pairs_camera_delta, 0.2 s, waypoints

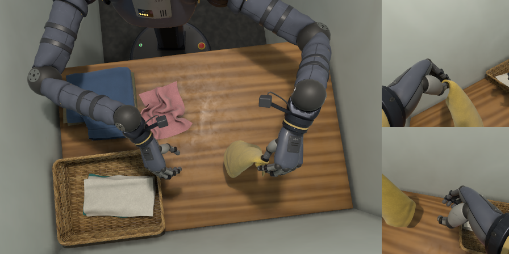R -45 107 871, 57 15 81, 2 98 -20, 36, tips 15 21 125, 21 72 125, 4 73 126, -13 73 122, -28 74 109. L 194 104 742, -32 44 84, -1 -89 46, 0, tips 16 -41 124, 21 -52 126, 5 -45 124, -13 -47 122, -28 -49 109. Base. Camera 1169, 0 -10 -100

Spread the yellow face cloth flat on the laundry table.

R: position x=+0 y=+0 z=+0 grip=+1 thumb thumb_x=+0 thumb_y=+0 thumb_z=+0 index index_x=+0 index_y=-1 index_z=+0 middle middle_x=+0 middle_y=+0 middle_z=+0 ring ring_x=+0 ring_y=-1 ring_z=+0 little little_x=+0 little_y=+0 little_z=+0 | L: position x=+9 y=-4 z=-1 rotation rx=+1.0 ry=+7.1 rz=-4.3 thumb thumb_x=+6 thumb_y=-41 thumb_z=-26 index index_x=-2 index_y=+27 index_z=-15 middle middle_x=+1 middle_y=+10 middle_z=-6 ring ring_x=+0 ring_y=+0 ring_z=+0 little little_x=+0 little_y=+0 little_z=+0 | base forward=+0 left=+0 turn_left=+0.0
